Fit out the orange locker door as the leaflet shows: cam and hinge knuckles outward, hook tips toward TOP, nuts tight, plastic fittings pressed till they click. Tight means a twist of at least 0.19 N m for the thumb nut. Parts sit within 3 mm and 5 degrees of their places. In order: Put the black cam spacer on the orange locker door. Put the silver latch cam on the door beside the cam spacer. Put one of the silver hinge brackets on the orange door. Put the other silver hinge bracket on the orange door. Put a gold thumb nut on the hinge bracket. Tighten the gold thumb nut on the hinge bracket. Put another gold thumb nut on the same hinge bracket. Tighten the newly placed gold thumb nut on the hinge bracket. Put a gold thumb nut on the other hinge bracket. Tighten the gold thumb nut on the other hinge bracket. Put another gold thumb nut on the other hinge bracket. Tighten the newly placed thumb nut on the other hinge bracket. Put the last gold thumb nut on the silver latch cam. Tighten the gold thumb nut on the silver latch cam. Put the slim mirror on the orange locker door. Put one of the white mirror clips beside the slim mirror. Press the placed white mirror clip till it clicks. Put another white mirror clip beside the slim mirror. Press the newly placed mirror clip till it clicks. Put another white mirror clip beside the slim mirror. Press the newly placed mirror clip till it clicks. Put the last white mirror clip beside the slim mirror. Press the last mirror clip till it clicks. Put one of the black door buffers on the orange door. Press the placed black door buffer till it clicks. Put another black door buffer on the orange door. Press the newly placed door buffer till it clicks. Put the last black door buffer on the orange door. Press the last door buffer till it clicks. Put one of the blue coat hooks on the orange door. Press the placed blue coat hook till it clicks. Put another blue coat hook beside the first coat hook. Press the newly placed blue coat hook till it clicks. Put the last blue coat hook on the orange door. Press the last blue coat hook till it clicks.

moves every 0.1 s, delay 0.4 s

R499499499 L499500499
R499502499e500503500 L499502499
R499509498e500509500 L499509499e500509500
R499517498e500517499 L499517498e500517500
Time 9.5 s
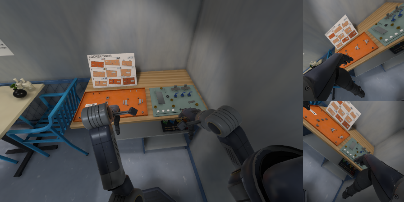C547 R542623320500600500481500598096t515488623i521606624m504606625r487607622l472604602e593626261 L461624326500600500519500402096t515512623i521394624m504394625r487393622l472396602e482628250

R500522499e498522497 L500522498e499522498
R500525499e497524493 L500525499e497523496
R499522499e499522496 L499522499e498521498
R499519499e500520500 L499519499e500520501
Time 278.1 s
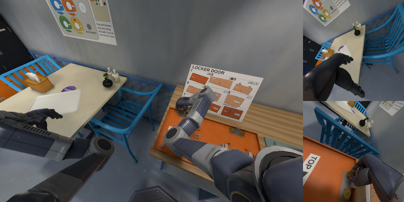C547 R552661371500600500415500552001t515536625i516559625m506544574r490540566l479539560e529617298 L396615313499600500519500402096t515512623i521394624m504394625r487393622l472396602e453615285

R500507498500534500500e476516482
R500507498500553500500e461522471
R502507498499559499500e459522463
R502507498499559499500e461519460
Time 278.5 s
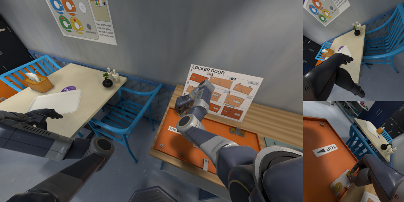C547 R552662371500600500400500502000t515536625i516558625m506544574r490540566l479539560e543610309 L396615313499600500519500402096t515512623i521394624m504394625r487393622l472396602e453615285

R503507498499559499500i499504502e462514458
R503506497499559500500e463508461
R503507497499557500500i499505502e465499467
R504507497499553499500i499506502e466490477
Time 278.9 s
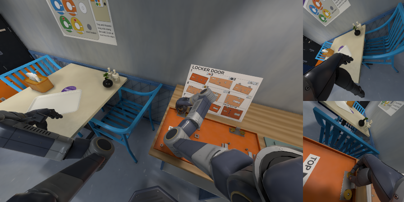C547 R551662372500600500429500570000t515535625i516555624m506544574r490540566l479539560e529618298 L396615314499600500519500402096t515512623i521394624m504394625r487393622l472396602e453615286

R504507497499548499500e469483487
R504507496499545499500i499506502
R503507497499535499500i499507501
R503507497499518500500
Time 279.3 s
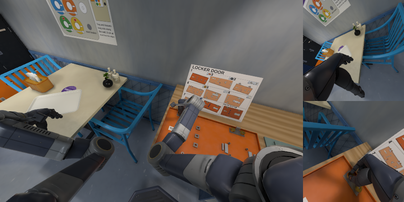C547 R551662372499600500507500600000t515535625i516556625m506544574r490540566l479539560e513620283 L396615314499600500519500402096t515512623i521394624m504394625r487393622l472396602e453615286

hold
Ri499507502
hold
Ri498508502
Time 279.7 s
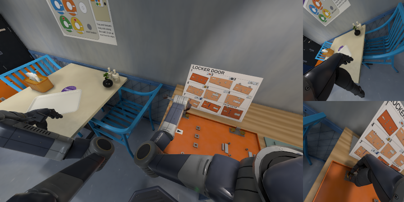C547 R552662372500600501560499580000t515535625i516557625m506544574r490540566l479539560e502611281 L396615314500600500519500402096t515512623i521394624m504394625r487393622l472396602e454615286

R503504497499490500500
R503501497499474500500
R503498499499464500500
R503496500500457500500i500502500
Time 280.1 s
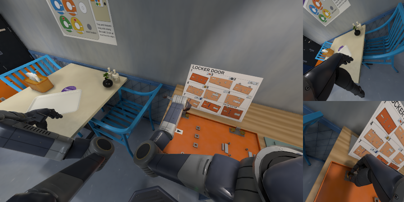C547 R552662372500600501560499580000t515535625i516557625m506544574r490540566l479539560e502611281 L396615314500600500519500402096t515512623i521394624m504394625r487393622l472396602e453615286

R502497499501451501500i500498499e531513517
R501498498501447501500i501496499
R501498499501444501500i501496500e537500534
R502499499501443501500
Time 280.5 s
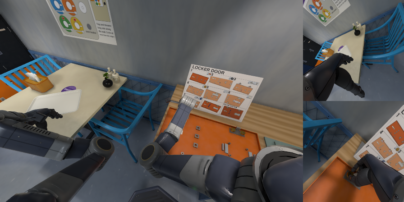C547 R552661371500600499522501598004t515535625i515563627m506544574r490540566l479539560e506615280 L396615313499600500519500402096t515512623i521394624m504394625r487393622l472396602e453615285

R501499499501442501500i500498500e541486539
R501499498500442500500
R501499499500443500500
R502502498500456501500
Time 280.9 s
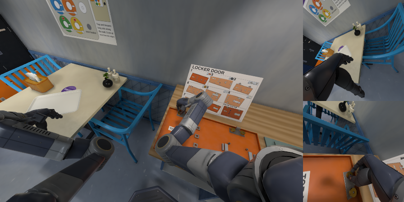C547 R552661372500600500435501576001t515535625i516559626m506544574r490540566l479539560e525618295 L396615313499600500519500402096t515512623i521394624m504394625r487393622l472396602e453615285

R501507497500479501500
R499508498501509500500
R499508498500537500500e472518480
R500507498499554500500i500502500e461522470
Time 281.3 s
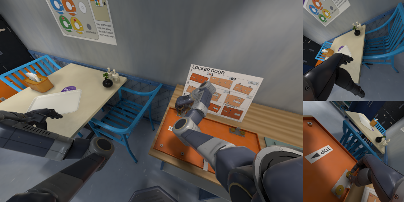C547 R552661371501600500401501511001t515535625i516558626m506544574r490540566l479539560e539612306 L396615313499600500519500402096t515512623i521394624m504394625r487393622l472396602e453615285

R502507499499559499500e459521463
R503507499499559499500i499505501e459518459
R503507498499560499500e460513458
R503506497499559499500i499506501e462506461
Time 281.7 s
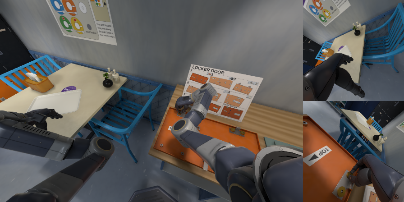C547 R551662372499600500411499545000t515535625i516555625m506544574r490540566l479539560e533615302 L396615313499600500519500402096t515512623i521394624m504394625r487393622l472396602e453615286

R504506497499556499500i499507501e464497468
R504506497500553499500e466489478
R504506497500548499500i498506502e470482487
R504506497499544499500i498506503
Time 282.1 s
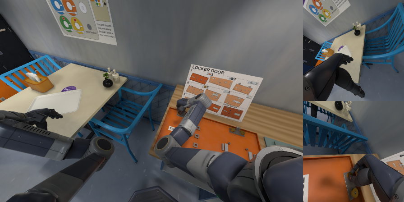C547 R551662372499600500478500598000t515535625i516555624m506544574r490540566l479539560e516620286 L396615314499600500519500402096t515512623i521394624m504394625r487393622l472396602e453615286

R503503497500533500500t499500500
R503498497500516500500i498507502
R504496498499496500500
R503497499500476500500i499501500
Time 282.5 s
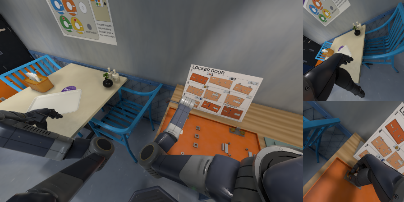C547 R552662372500600500542500591000t515536624i516557624m506544574r490540566l479539560e505615281 L396615314500600500519500402096t515512623i521394624m504394625r487393622l472396602e454615286

R502499498500463500500i500496499
R501499498500456500500i501496499
R501499499501451500500e531515517
R501499500501446501500i500499500
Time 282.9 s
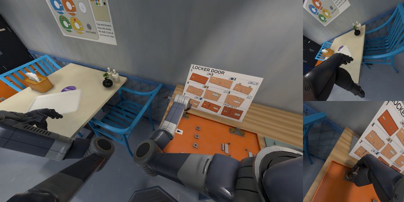C547 R552661371500600499545501589003t515536624i515563627m506544574r490540566l479539560e503612280 L396615313499600500519500402096t515512623i521394624m504394625r487393622l472396602e453615285

R500499500501443501500i500499500e538500535
R501500499501443501500t501500500
R501499499500443501500
R501499498500442500500e542481538
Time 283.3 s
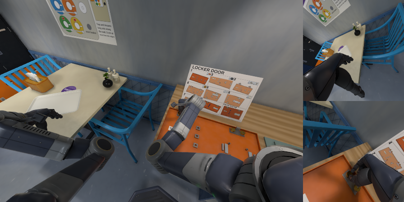C547 R552661371500600499484501599001t514536624i516559626m506544574r490540566l479539560e512618284 L396615313499600500519500402096t515512623i521394624m504394625r487393622l472396602e453615285

R500499499500442500500
R501501498500456501500
R502507497500479501500
R499508498501508500500
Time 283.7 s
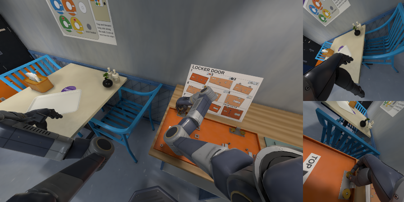C547 R552661371501600500408501540000t515536624i516558626m506544574r490540566l479539560e533614303 L396615313499600500519500402096t515512623i521394624m504394625r487393622l472396602e453615285

R499508498500537499500
R501507499500554499500e461522469
R502507499499559500500i499503501e457520464
R502507498499560500500i499504501e458517461
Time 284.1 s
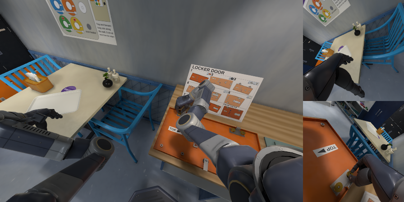C547 R552662371500600500400500508000t515536624i516557625m506544574r490540566l479539560e541610308 L396615313499600500519500402096t515512623i521394624m504394625r487393622l472396602e453615285

R503507498499560499500e460512459
R503507497499558499500t501500500i499505501e462505461
R504507497499556499500i499506501e464497468
R504507497499553499500e466488478
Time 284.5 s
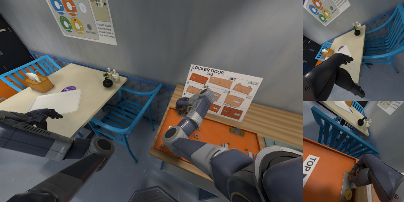C547 R551662372499600500439499579000t514535624i516555625m506544574r490540566l479539560e524618295 L396615314499600500519500402096t515512623i521394624m504394625r487393622l472396602e453615286

R504507497500547499500i499506502e470481488
R503506496500543499500i499506502e475479496
R503506496499534500500i499507502e484484500
R503506497499517500500e494493501
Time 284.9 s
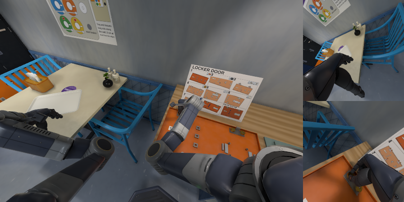C547 R552662372499600500508500600000t515535624i516556624m506544574r490540566l479539560e511618284 L396615314500600500519500402096t515512623i521394624m504394625r487393622l472396602e454615286

Ri498506502e499499500
Ri498507502
hold
Ri498508502
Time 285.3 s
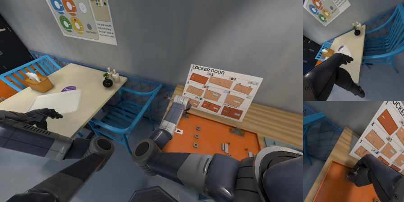C547 R552662372500600501560499580000t515536624i516557625m506544574r490540566l479539560e500609281 L396615314500600500519500402096t515512623i521394624m504394625r487393622l472396602e454615286

R503504497499490500500
R503501497499474500500
R503498499499464500500
R503496500500458500500i499503500
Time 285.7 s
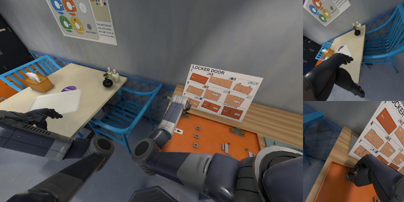C547 R552662372500600501560499580000t515536624i516557625m506544574r490540566l479539560e500609281 L396615314499600500519500402096t515512623i521394624m504394625r487393622l472396602e453615286

R502497499501452501500i500497499e532516517
R501498498501447501500i501495499
R501499498501444501500e539501533
R501499499501442501500
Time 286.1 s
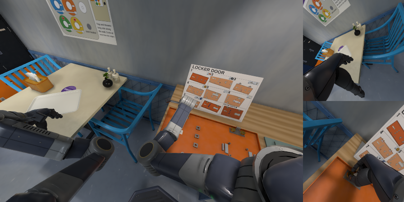C547 R552661371500600499513501599003t515536624i515564627m506544574r490540566l479539560e507615282 L396615313499600500519500402096t515512623i521394624m504394625r487393622l472396602e453614285

R501499500501442501500
R502499499500443500500e543482537
R501499498500443500500
R501502497500456501500
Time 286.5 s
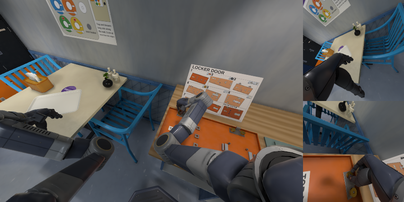C547 R551661372500600500434501575001t515535624i516559626m506544574r490540566l479539560e524617296 L396615313499600500519500402096t515512623i521394624m504394625r487393622l472396602e453615285

R501508497500479501500
R499508498501508500500
R499507498500537500500e473518480
R500507499499554500500e460521471
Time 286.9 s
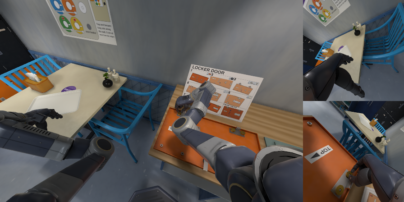C547 R552661371501600500401501511001t515535624i516559626m506544574r490540566l479539560e538611307 L396615313499600500519500402096t515512623i521394624m504394625r487393622l472396602e453615285

R502507499499559499500e457520464
R503507498499560499500e458517460
R503506498499560499500e460512459
R503506497499558499500t500501500i499504501e462504462
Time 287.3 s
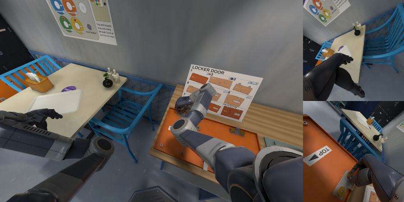C547 R551662372499600500406499535000t515535624i516556625m506544574r490540566l479539560e537612306 L396615313499600500519500402096t515512623i521394624m504394625r487393622l472396602e453615286

R503506497499556500500e463495469
R504506496499553500500e465486479
R503506496499547499500i499504501e469481488
R503507496499543499500e475478496
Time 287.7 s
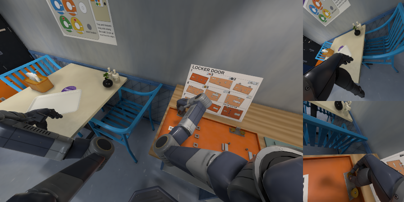C547 R551662372500600500468500595000t515535625i516556625m506544574r490540566l479539560e519618291 L396615314499600500519500402096t515512623i521394624m504394625r487393622l472396602e453615286

R503504497499534500500
R502499498500517500500
R503496498500498500500
R502496498500478500500i500501500
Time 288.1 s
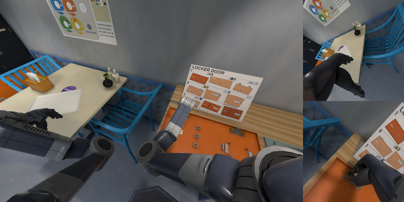C547 R552662372500600500548500588000t515536625i516558625m506544574r490540566l479539560e501610282 L396615314500600500519500402096t515512623i521394624m504394625r487393622l472396602e453615286

R502498498500465500500i500499500
R502499499500458500500i500498500
R501499499500452500500e531517515
R501500499501447500500
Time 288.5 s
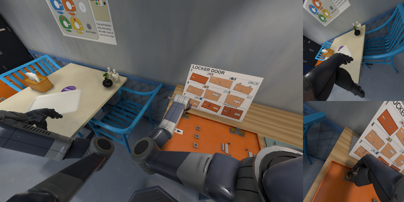C547 R552661371500600500547501588002t515536625i515560626m506544574r490540566l479539560e500609281 L396615313499600500519500402096t515512623i521394624m504394625r487393622l472396602e453614285

R501500499501444501500e539504532
R501500499500443501500
R500499500500442501500
R501499498500442501500e544484537
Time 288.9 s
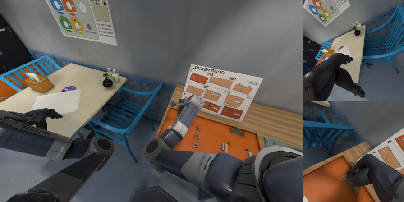C547 R552661371501600499477501597000t515536625i516558626m506544574r490540566l479539560e513617287 L396615313499600500519500402096t515512623i521394624m504394625r487393622l472396602e453615285

R501499498500443501500
R501501498500452501500
R502506497500474500500
R500508498501502500500
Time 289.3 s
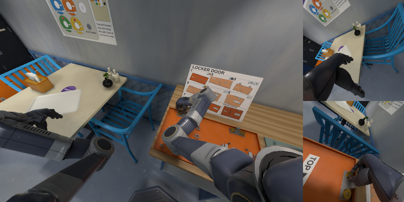C547 R551661371501600499416501554000t515536625i516558626m506544574r490540566l479539560e527616299 L396615313499600500519500402096t515512623i521394624m504394625r487393622l472396602e453615285

R499508498500532500500e477515484
R500507499500552499500i500501500e462520473
R502507499499558499500e457520465
R502506499499559500500i500502500e458516462
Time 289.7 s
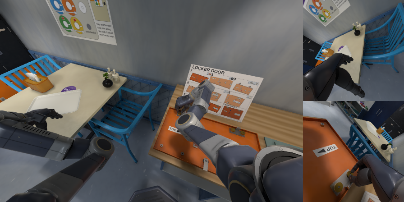C547 R552662371500600500400499505000t515536625i516557626m506544574r490540566l479539560e541609309 L396615313499600500519500402096t515512623i521394624m504394625r487393622l472396602e453615285

R502506498499560500500e458512460
R503506497500559499500i499503500e459505461
R503505497500557499500e461496467
R503505497500554500500t502500500i499503501e464487477
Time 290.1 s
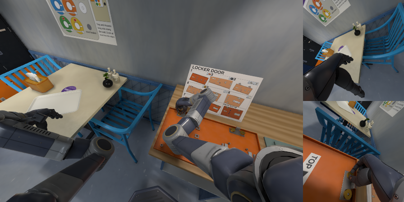C547 R551662372499600500435500576000t514535625i516556625m506544574r490540566l479539560e524617296 L396615314499600500519500402096t515512623i521394624m504394625r487393622l472396602e453615286

R503505497500548500500t502499500e469481487
R503505497499542499500
R502505497499536499500
R502505497500522500500
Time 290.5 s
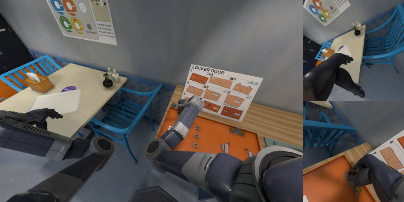C547 R552662372500600500505500600000t514536624i516558625m506544574r490540566l479539560e510616285 L396615314499600500519500402096t515512623i521394624m504394625r487393622l472396602e453615286

Rt501499500
hold
hold
R503502497499485500500t501499501e511516495
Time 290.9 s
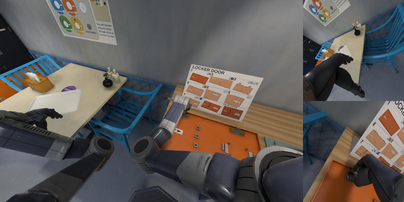C547 R552662372500600500558500581000t515536624i516558625m506544574r490540566l479539560e499607282 L396615314499600500519500402096t515512623i521394624m504394625r487393622l472396602e453615286

R502498497499468500500
R502496499500461500500
R502496500501456500500
R502497499501450501500t499501500i500499500
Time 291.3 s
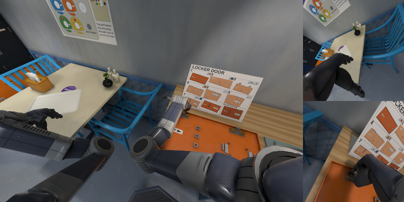C547 R552662372500600500558500582000t515536624i516558625m506544574r490540566l479539560e499607282 L396615313499600500519500402096t515512623i521394624m504394625r487393622l472396602e453615286

R501498498501446501500e538507528
R501499498501444501500
R501499499501442501500i500499500e541492539
R502500499500442500500
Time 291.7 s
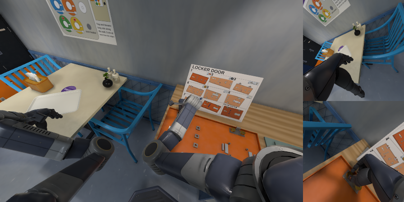C547 R552661371500600499498501600002t516535625i516560626m506544574r490540566l479539560e508616283 L396615313499600500519500402096t515512623i521394624m504394625r487393622l472396602e453615285

R501499499500443500500
R501499498500444501500e541476532
R502503497500462501500
R501508497
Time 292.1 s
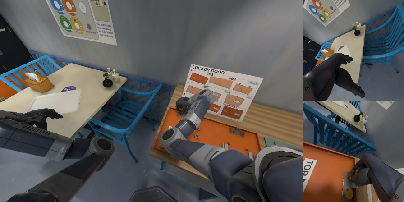C547 R551661371500600500422500563001t515536625i516559626m506544574r490540566l479539560e525617297 L396615313499600500519500402096t515512623i521394624m504394625r487393622l472396602e453614285

R499508498501518500500
R499506499500544500500
R500506499499556500500t500500499e460522467
R501506499499559500500i500501500e456518463
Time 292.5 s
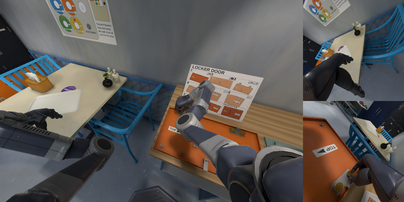C547 R552662371500600499400500501001t515536625i516559626m506544574r490540566l479539560e541609309 L396615313499600500519500402096t515512623i521394624m504394625r487393622l472396602e453614285

R501506498499560499500e457515459
R502506497499560499500t501502499i500502500e459510459
R502505497500558500500e462502463
R502505497500555500500t501502500e464493471
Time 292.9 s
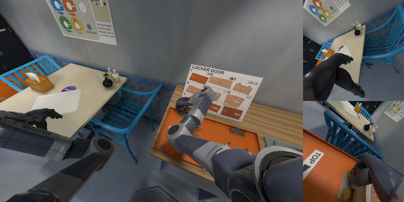C547 R551662372499600500427499569002t515534625i516557625m506544574r490540566l479539560e527617298 L396615313499600500519500402096t515512623i521394624m504394625r487393622l472396602e453615286

R502505497499551500500e466484482
R502505497499545500500e471479492
R501505497499541499500
R501501498500529499500i499502501
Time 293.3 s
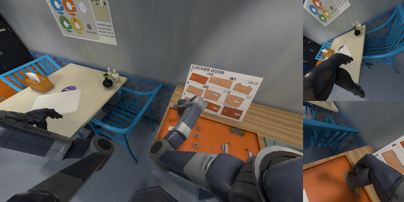C547 R552663372499600500505500600000t515535624i516558625m506544574r490540566l479539560e510617283 L396615314499600500519500402096t515512623i521394624m504394625r487393622l472396602e453615286

R501496498
R502495498500491500500
R502496499500473500500i500499500
R502498499500463500500t500499500
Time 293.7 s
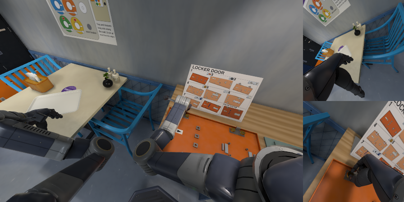C547 R552662372500600500556500583000t515536624i516558625m506544574r490540566l479539560e501610282 L396615314499600500519500402096t515512623i521394624m504394625r487393622l472396602e453615286

R501499499500456500500
R501500499500450501500e532516518
R501500499500446501500
R501500500501444501500e539501534
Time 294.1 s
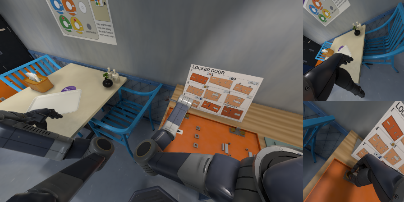C547 R552661371500600499536500593000t515536624i516559626m506544574r490540566l479539560e502611281 L396615313499600500519500402096t515512623i521394624m504394625r487393622l472396602e453615285

R501500499501443501500
R500499499500442501500e543487538
R500499498500442500500
R501499499500442500500
